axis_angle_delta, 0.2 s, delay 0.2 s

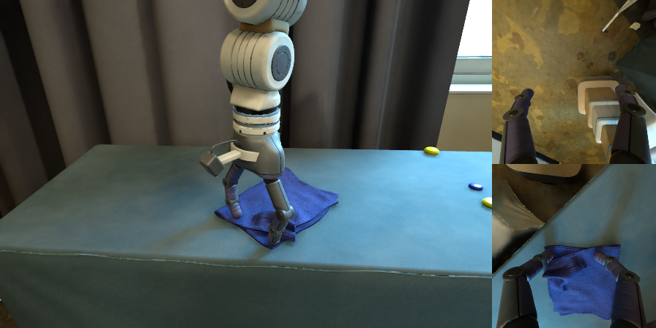R 205 -527 19, 4 0 -100, 100 5 4, 63, tips 0 -40 146, 0 39 147. L 559 279 223, 0 0 -100, 0 -100 0, 126, tips 0 75 146, 0 -74 147. Camera -123 -257 320, 71 -56 -44, -63 -78 -3

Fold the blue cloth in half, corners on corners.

right position: 0.3 0.0 0.0; rotation: -0.03 -0.99 0.17 0.1; gripper: 8.2; thumb: 0.0 -1.1 0.0; index: 0.0 1.1 -0.1
left position: 0.0 0.0 0.0
